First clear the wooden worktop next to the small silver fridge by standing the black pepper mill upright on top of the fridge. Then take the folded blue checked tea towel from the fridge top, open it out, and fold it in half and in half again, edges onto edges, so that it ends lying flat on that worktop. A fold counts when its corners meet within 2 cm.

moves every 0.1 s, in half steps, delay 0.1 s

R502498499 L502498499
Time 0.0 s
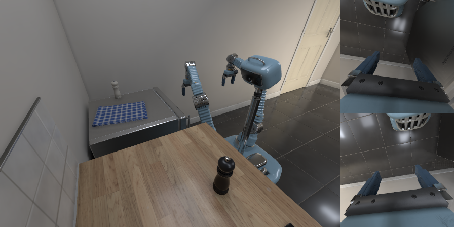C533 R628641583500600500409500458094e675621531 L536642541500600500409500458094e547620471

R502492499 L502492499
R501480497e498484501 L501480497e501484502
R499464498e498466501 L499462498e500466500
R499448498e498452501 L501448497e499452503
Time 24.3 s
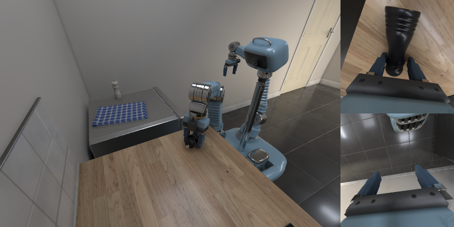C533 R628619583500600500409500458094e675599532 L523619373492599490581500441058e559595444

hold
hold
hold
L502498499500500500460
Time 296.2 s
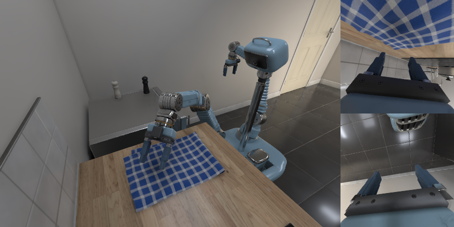C533 R628618583500600500409500458094e674599532 L482603334469562428592499460068e539603436

L451508519501536502500
L449508520500538500507
L449512520500540500500
L450514517500540500503
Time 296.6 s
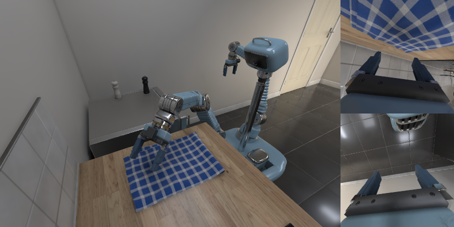C533 R628618583500600500409500458094e674599532 L473606337454562437581500441087e539603435

L452518514501540502500
L456520512502540499500
L461522509502538499500
L467522507502534499500
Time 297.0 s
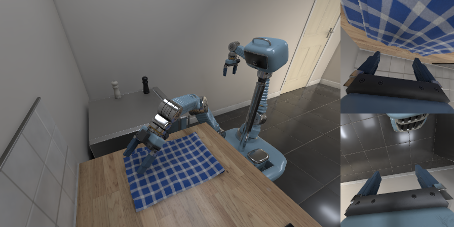C533 R628618583500600500409500458094e674599532 L464609341439563451562500422090e536606432

L475518505501526502500
L481512504501520502500
hold
L498498501
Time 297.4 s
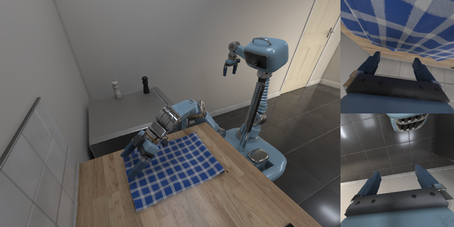C533 R628618583500600500409500458094e674599532 L458614342431563464546500411090e533610426

hold
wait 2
L497508499500502500500
L493518500500504500500
L493524500500506500500
